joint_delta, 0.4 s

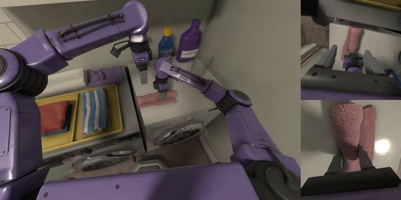R joints 73 28 106 84 -58 -124 -4, 530 -109 17, -10 -2 -99, -98 -19 10, 38. L joints 116 13 82 76 -22 -117 23, 496 -1 223, -7 -1 -100, 98 19 -7, 71. Torso joints 706. Base. Head -5 55. Camera 122 -6 561, 57 -5 -82, -9 -100 0

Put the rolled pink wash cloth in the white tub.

R510484491467528484498491 L509496499490514491501500 B500500500
